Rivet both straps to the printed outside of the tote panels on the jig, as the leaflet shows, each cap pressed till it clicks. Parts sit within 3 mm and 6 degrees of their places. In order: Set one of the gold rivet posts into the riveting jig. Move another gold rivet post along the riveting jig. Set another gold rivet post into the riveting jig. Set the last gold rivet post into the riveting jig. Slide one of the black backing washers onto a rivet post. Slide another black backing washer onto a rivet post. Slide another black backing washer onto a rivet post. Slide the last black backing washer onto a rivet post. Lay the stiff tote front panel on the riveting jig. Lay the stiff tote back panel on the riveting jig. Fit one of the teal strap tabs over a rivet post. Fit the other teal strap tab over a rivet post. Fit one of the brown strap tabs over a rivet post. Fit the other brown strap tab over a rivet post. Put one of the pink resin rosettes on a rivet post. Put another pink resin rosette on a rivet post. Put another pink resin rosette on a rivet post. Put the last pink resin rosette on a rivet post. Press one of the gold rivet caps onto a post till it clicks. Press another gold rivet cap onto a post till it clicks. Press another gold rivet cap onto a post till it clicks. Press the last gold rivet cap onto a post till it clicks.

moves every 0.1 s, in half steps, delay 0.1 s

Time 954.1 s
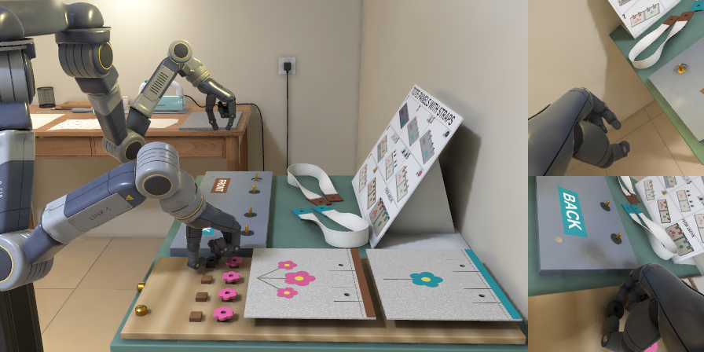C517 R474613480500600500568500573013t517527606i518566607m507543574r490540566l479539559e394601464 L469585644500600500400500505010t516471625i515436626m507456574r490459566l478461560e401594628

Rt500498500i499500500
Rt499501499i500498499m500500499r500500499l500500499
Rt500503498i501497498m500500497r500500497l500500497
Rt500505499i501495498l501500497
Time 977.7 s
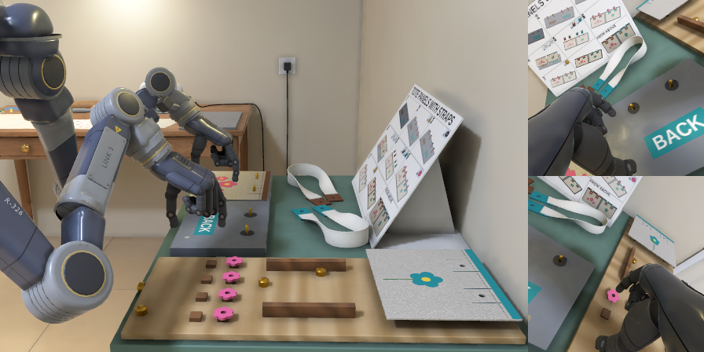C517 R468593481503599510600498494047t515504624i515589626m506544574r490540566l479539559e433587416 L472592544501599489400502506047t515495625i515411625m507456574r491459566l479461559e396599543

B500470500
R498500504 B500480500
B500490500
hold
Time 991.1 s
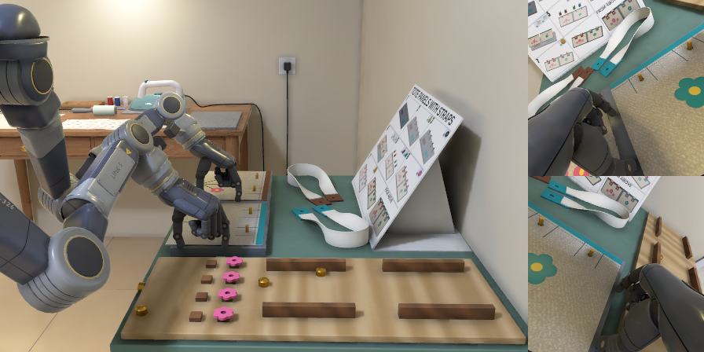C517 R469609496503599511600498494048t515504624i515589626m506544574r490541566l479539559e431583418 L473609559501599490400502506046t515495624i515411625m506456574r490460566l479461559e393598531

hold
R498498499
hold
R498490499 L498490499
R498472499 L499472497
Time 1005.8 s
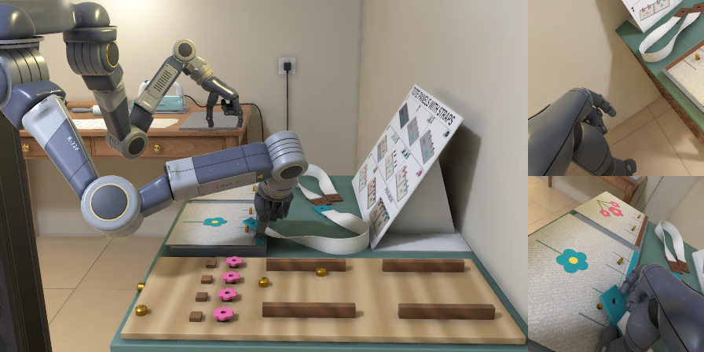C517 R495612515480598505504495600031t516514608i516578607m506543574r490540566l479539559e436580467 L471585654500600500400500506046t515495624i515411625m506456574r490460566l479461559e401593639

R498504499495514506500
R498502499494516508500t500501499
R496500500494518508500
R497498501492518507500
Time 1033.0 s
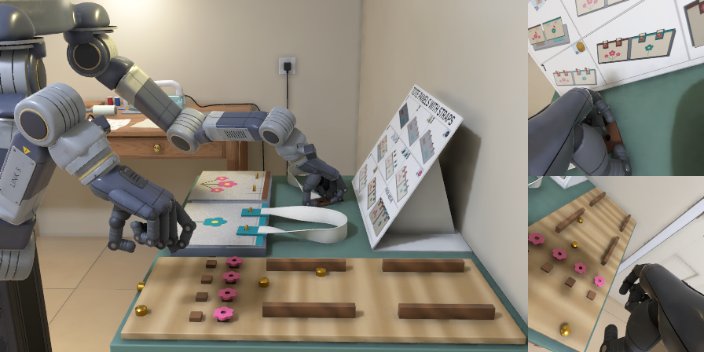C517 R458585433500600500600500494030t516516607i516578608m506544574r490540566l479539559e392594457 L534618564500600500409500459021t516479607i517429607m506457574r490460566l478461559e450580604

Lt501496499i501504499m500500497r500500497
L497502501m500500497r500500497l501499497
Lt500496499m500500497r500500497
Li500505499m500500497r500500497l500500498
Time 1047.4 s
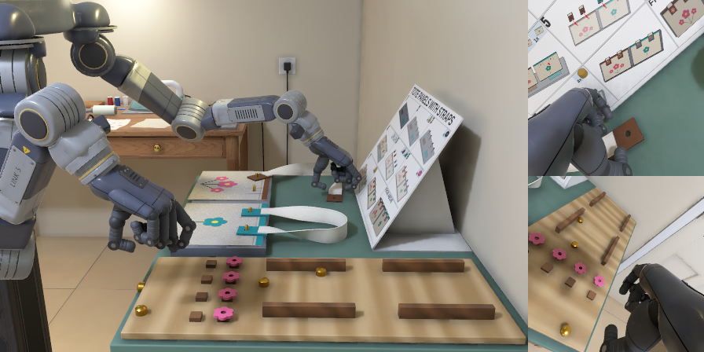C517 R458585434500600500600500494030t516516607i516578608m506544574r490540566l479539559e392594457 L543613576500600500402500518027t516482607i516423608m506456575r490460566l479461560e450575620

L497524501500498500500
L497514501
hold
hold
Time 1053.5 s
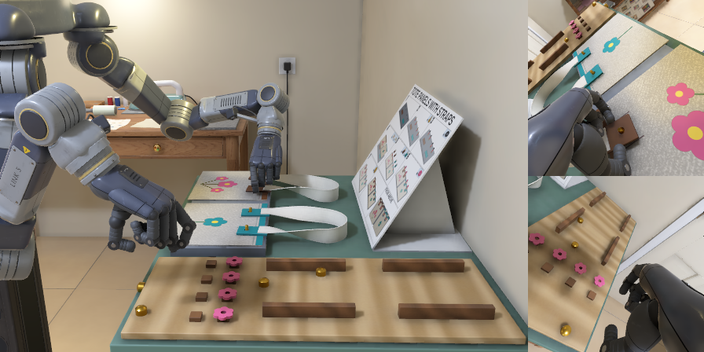C517 R458585434500600500600500494030t516516607i516578608m506544574r490540566l479539559e392594457 L495612577495600505512496599021t516478607i517430608m506455563r490457556l478458551e440579634

L499500502498482499500t500499500i500501500
L499498502t500501500i500499500
Lt500503500i500498500
Lt500504500i500496500
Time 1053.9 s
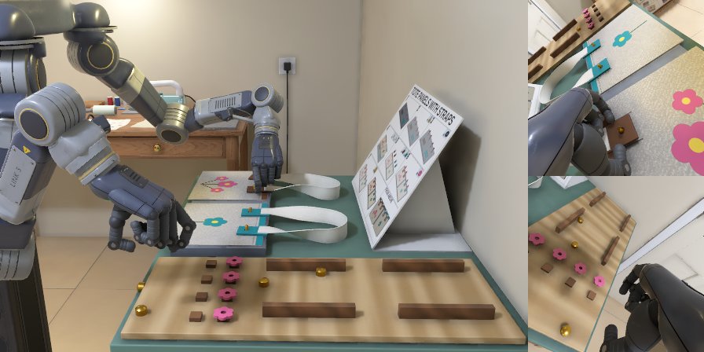C517 R458585434500600500600500494030t516516607i516578608m506544574r490540566l479539559e392594457 L495612577495600503501497600021t516479607i517430608m506455563r490457556l478458551e436581635

Lt499505500i499493499m500501505r500501502l500501501
Lt500504500m500501506r500502506l501502505
Lt500502500m500500506r500501505l500501504
Lm500500506r500501503l500501503
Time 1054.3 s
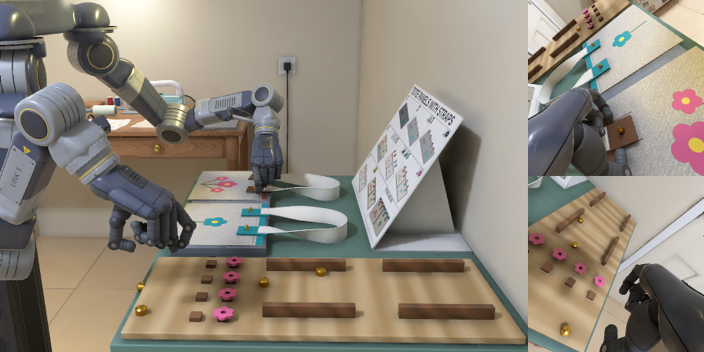C517 R458585434500600500600500494030t516516607i516578608m506544574r490540566l479539559e392594457 L495612577495600503501497600030t515484607i516423607m506456568r490459560l478460554e436581635

Lm500500505r500502504l500500502
hold
Lm500500502l501500502
Lr500500502
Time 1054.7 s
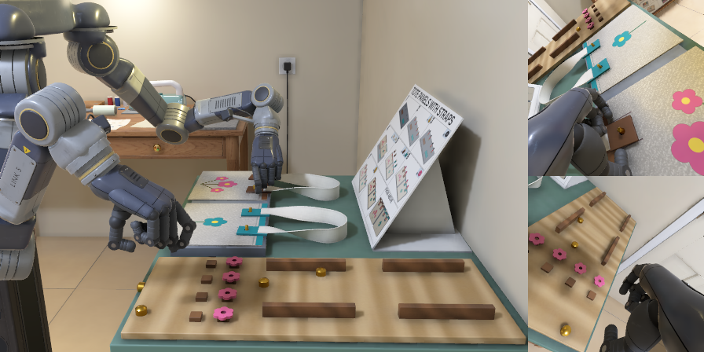C517 R458585434500600500600500494030t516516607i516578608m506544574r490540566l479539559e392594457 L495612577495600503501497600030t515484607i516422607m506456574r490461564l478460557e436581635

Lt501497499i500504500r500499502l501501503
Lt501496499i500505500
Lt501495499
Lt501495500i501505501
Li500505500
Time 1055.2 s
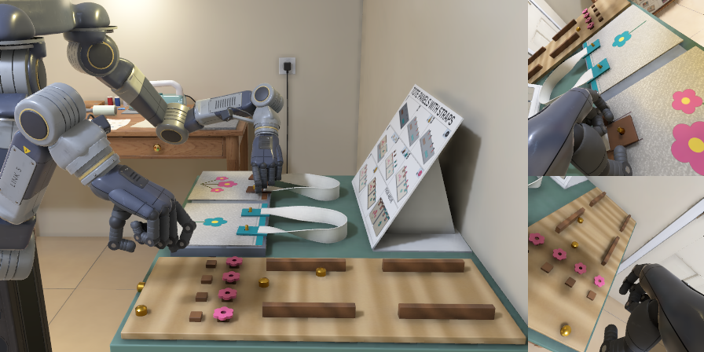C517 R458585434500600500600500494030t516516607i516578608m506544574r490540566l479539559e392594457 L495612577495600503501497600024t516481606i516427607m506456574r490460566l479461560e436581635

Li500505500
Lt499503500i500501500
Lt499500499i500503499m500500499r500500499l500499499
L497500501500498500500t500497499i501504498m500500497r500500497l501500497
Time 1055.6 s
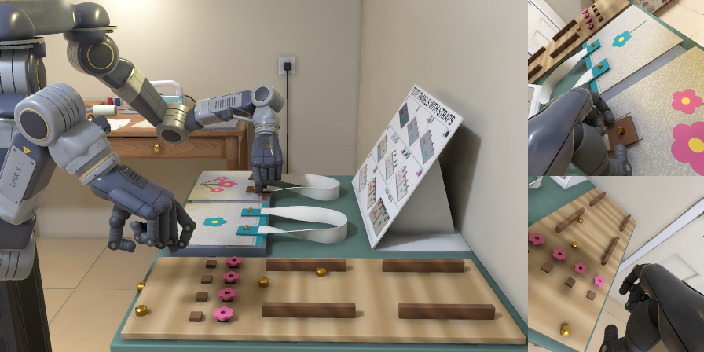C517 R458585434500600500600500494030t516516607i516578608m506544574r490540566l479539559e392594457 L495612577495600503501497600021t516480607i517430608m506456574r490460566l479461560e436581635

L499500502500490500500t501495499i501505498l501500497
L498498504500484500500t501496499i501505499m500500497r500500497l501500497
L498498504501480498500t500497499m500500497r500500497l500500497
L498500504501480498500t500497500i500504499m500500497r500500497
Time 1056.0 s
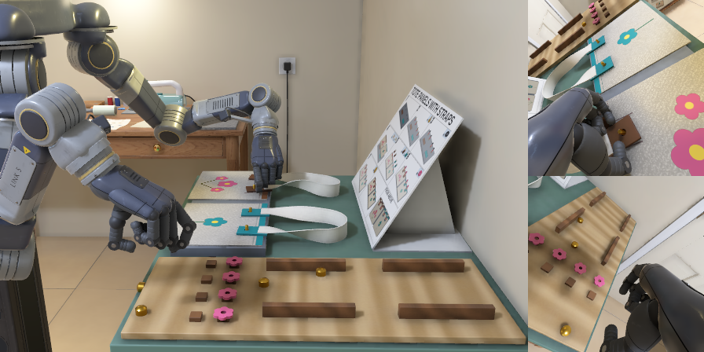C517 R458585433500600500600500494030t516516607i516578608m506544574r490540566l479539559e392594457 L495612577494600503492496600014t517475605i518434607m506456571r490460563l479461556e435582635

L498500504500488500500i500504499m500500497r500500497l500500498
Lt501498500i501505499m500500497r500500497l500499498
Lt501498500m500500497
L498500504500500500500t500498500i501505499m500500497r500499498l500499498
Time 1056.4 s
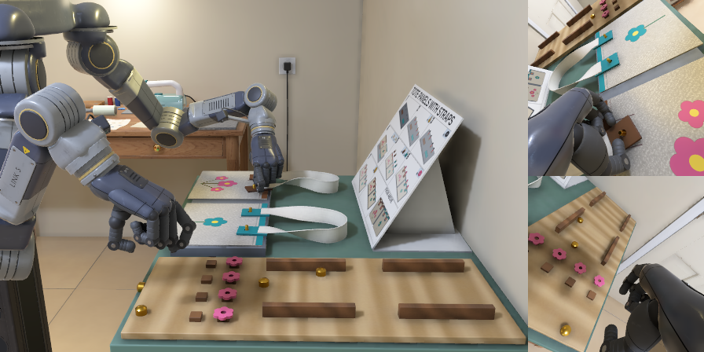C517 R458585433500600500600500494030t516516607i516578608m506544574r490540566l479539559e392594457 L495612577494600503484496599011t517472605i518436607m506456567r490460559l479460553e433584635

Lt500498500i501505499m500500497r500499498
L497498501m500499498l500499499
Lr500499499l500499499
L498500504t500498499i500506498m500499499
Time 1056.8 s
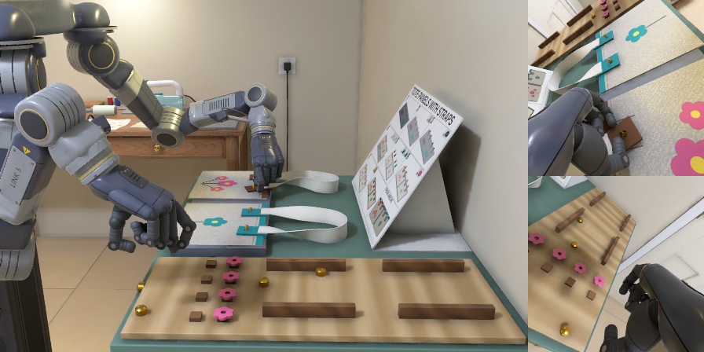C517 R458585433500600500600500494030t516516607i516578608m506544574r490540566l479539559e392594457 L495612577494600503484496599008t518470605i518438607m506456563r490459557l478459551e433584635

Lr499498499
Lt500498500
hold
hold
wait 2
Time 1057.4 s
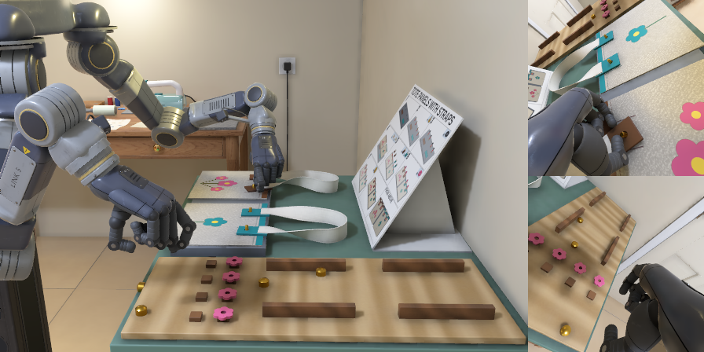C517 R458585433500600500600500494030t516516607i516578608m506544574r490540566l479539559e392594457 L495612577494600503484496599006t517467605i518438607m506455563r490458556l478459551e433584635

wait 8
L500498513496486494500t500500501
L504494520495474488500t500503501i500500499m500501503r500500502l500501501
L503496517496482491500t499510502i499491500m500502507r500501504l501502506
L500498509t497515502i498485500m500501507r500501506l501502505
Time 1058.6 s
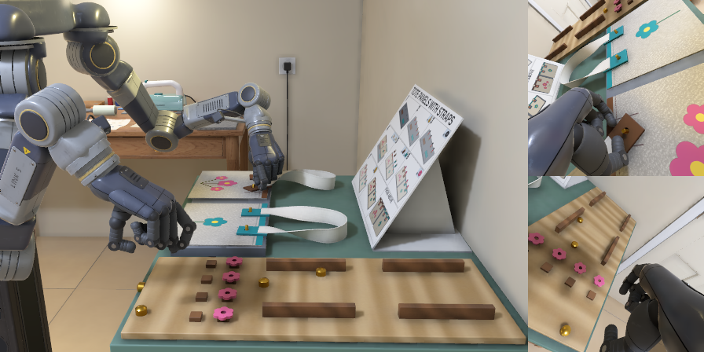C517 R458585433500600500600500494030t516516607i516578608m506544574r490540566l479539559e392594457 L496611578498600500474499597007t517468606i518437608m506455563r490458557l478459551e429586635

Lt498512501i498486500m500500506r500501504
L498498499501500498500t499508500m500500506l500500502
Lm500500504r500500502
Ll500500502
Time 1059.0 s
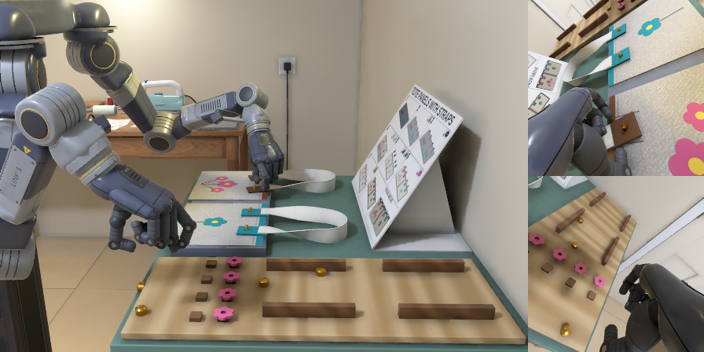C517 R458585434500600500600500494030t516516607i516578608m506544574r490540566l479539559e392594457 L496611579500600500472500596029t515483607i516422608m506457572r490459562l479461556e427587635

L499500502i500501500r500500502
L500502500500504500500r500500502l501500502
L499504497500508500500
L497506496500508500500r500501501
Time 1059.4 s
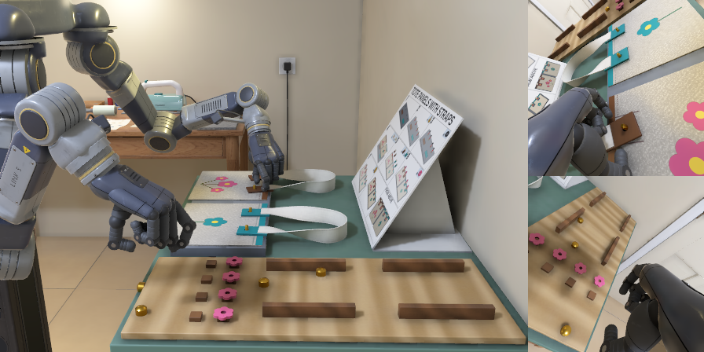C517 R458585434500600500600500494030t516516607i516578608m506544574r490540566l479539559e392594457 L497611579500600500474500596030t515484607i516422608m506457574r490459565l479461559e428587635

L499506497500508500500r500501501
L498504499500510500500
L498504499500508500500
L498502499500504500500
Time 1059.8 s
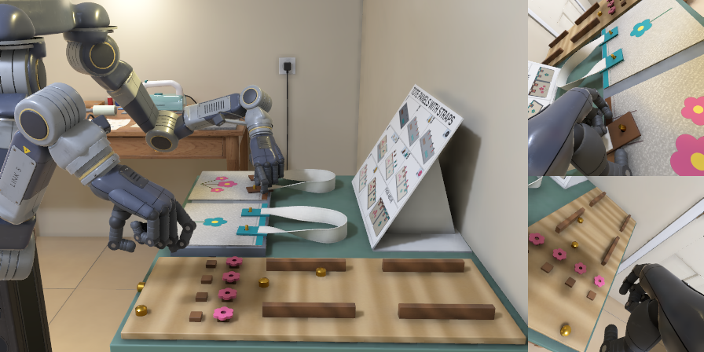C517 R458585434500600500600500494030t516516607i516578608m506544574r490540566l479539559e392594457 L497613578500600500480500598030t515484607i516422608m506457574r490460566l479461559e429586635

hold
Lt501500500
Lt501497499i501504500
Lt501495499i501505500
Li501505500
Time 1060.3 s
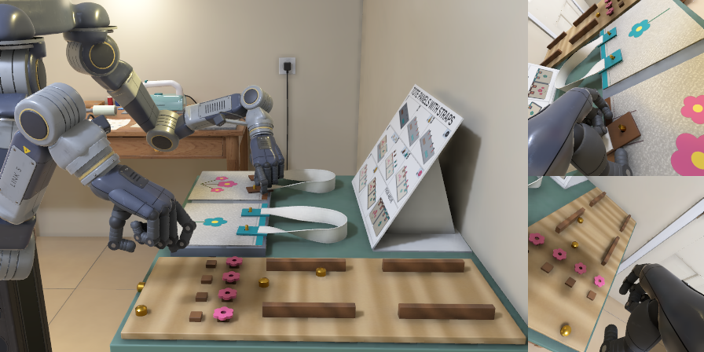C517 R458585434500600500600500494030t516516607i516578608m506544574r490540566l479539559e392594457 L497613578500600500481500598028t516483607i516424608m506457574r490460566l479461559e429586635

Lt500495500i500505500
Li500505500
Li500505500
Lt500502500i500501500
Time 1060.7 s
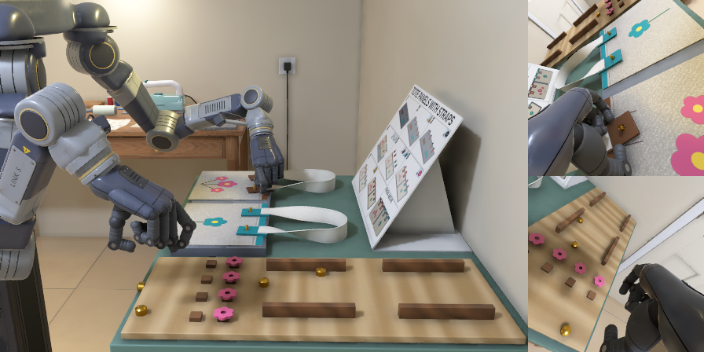C517 R458585434500600500600500494030t516516607i516578608m506544574r490540566l479539559e392594457 L497613578500600500481500598020t516478607i517429608m506457574r490460566l479461559e429586635

Lt500499499i500503499m500500498r500500498l500500499
L499500502500502500500m500500497r500500497l500500497
L498500499500512500500t501495499i501504499m500500497r500500497
L499500497500522500500i501505499m500500497r500500497l501500497
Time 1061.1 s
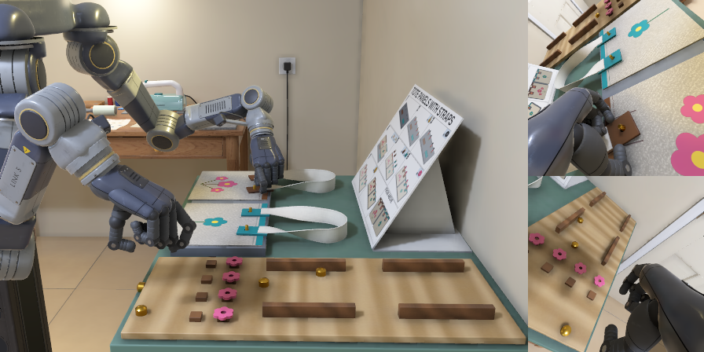C517 R458585434500600500600500494030t516516607i516578608m506544574r490540566l479539559e392594457 L497613578500600500483500599020t516479606i517430607m506456572r490460564l479461557e430586635

L499500497500526500500m500500497r500500497
L499500497500526500500m500500497l501499498
L497500496498526499500t499496499m500500497r500499497l500499498
L497500496498524499500
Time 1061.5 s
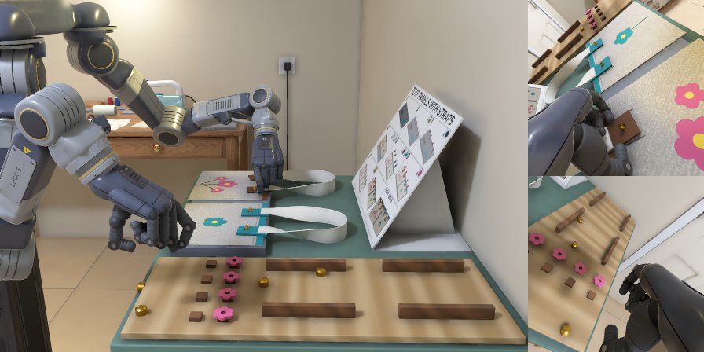C517 R458585434500600500600500494030t516516607i516578608m506544574r490540566l479539559e392594457 L497613577500600500503500600020t518478607i517430608m506456568r490460560l479460555e434583634

L499500497500514500500m500500497r500499497l500500498
L498500499500506500500
Lm500500497r500499498l500499498
hold
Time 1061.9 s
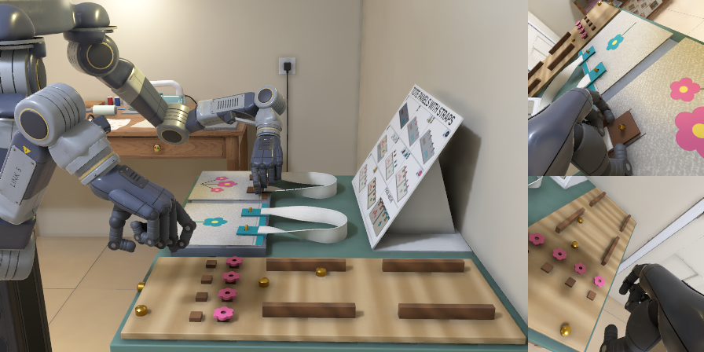C517 R458585434500600500600500494030t516516607i516578608m506544574r490540566l479539559e392594457 L497613577500600500512500599020t517478607i517430608m506456565r490459557l479460552e437581634

L499500502500502500500
L498500499500510500500m500499499r500499499l500499499
L498500499500516500500
L498502499500512500500
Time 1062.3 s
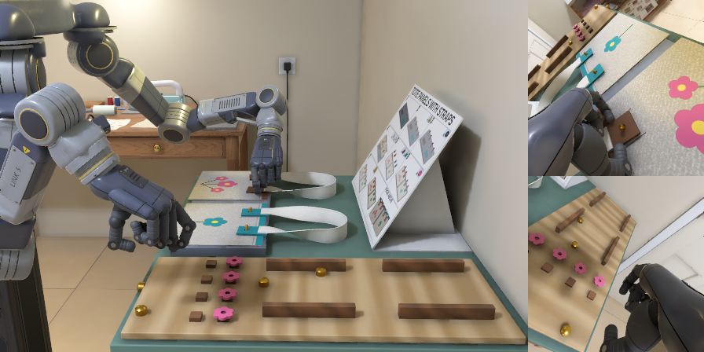C517 R458585434500600500600500494030t516516607i516578608m506544574r490540566l479539559e392594457 L496613577500600500517500598020t517478607i517430608m506456563r490458556l478458551e438581634

L498500499500502500500
L499500502500488500500
L500500504500480500500e484508510
L498500504500486500500
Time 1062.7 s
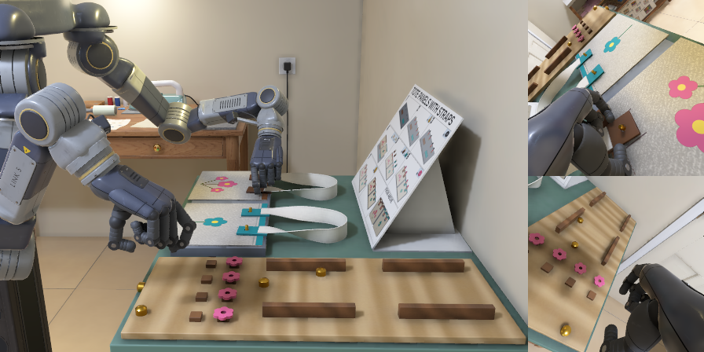C517 R458585434500600500600500494030t516516607i516578608m506544574r490540566l479539559e392594457 L497613577500600500515500599020t517478607i517430608m506455563r490457556l478458551e438580634

hold
hold
hold
hold
L499502502500494500500
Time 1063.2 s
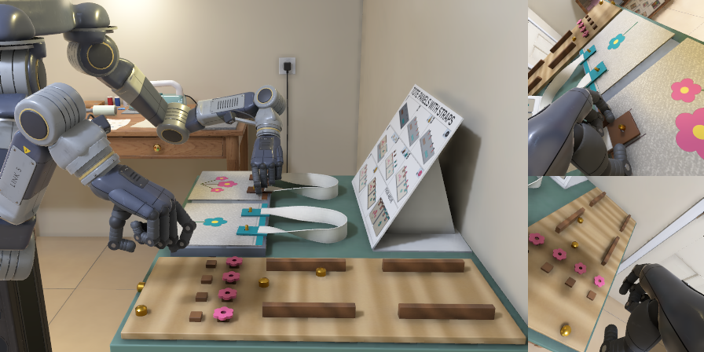C517 R458585434500600500600500494030t516516607i516578608m506544574r490540566l479539559e392594456 L497613577500600500511500599020t516478607i517430608m506455563r490457556l478458551e437581635

L499502502500490500500t500497499i500504499
L498500504t500499500i500502500
Lt500501500i500499500
L499500502t500503500i500498500
